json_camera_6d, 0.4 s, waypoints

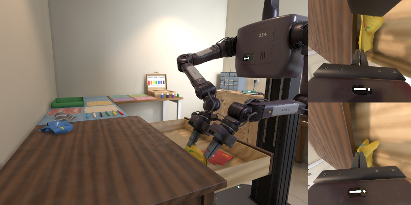R 166 187 778, -51 84 -18, 74 53 41, 2. L 210 206 675, -59 81 1, 74 53 41, 3. Base. Camera 451, 0 -99 -17
{"right": {"position": [0.166, 0.187, 0.778], "rotation": [-0.442, -0.073, 0.894, 0.739, 0.535, 0.409], "gripper": 0.002}, "left": {"position": [0.210, 0.206, 0.675], "rotation": [-0.324, -0.249, 0.913, 0.741, 0.532, 0.409], "gripper": 0.003}, "base": [0.000, 0.000, 0.000]}

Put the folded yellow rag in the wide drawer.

{"right": {"position": [0.270, 0.230, 0.829], "rotation": [-0.415, -0.058, 0.908, 0.871, 0.264, 0.415], "gripper": 0.001}, "left": {"position": [0.314, 0.248, 0.727], "rotation": [-0.351, -0.258, 0.900, 0.871, 0.263, 0.415], "gripper": 0.000}, "base": [0.000, 0.000, 0.000]}
